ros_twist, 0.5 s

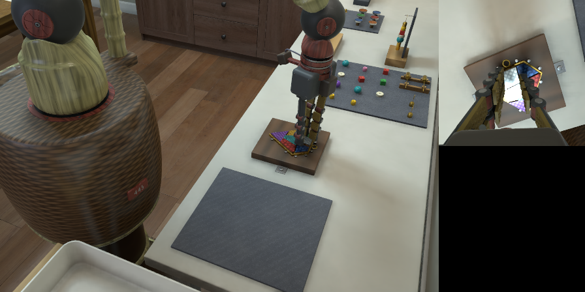R 452 306 49, 1 0 -100, -14 -99 0, 25. Camera 742 -411 640, -46 61 -64, 80 60 0

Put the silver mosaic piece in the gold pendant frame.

twist: {linear: {x: -0.001, y: 0.000, z: -0.003}, angular: {x: 0.00, y: 0.00, z: -0.01}}
gripper: {position: 0.040}
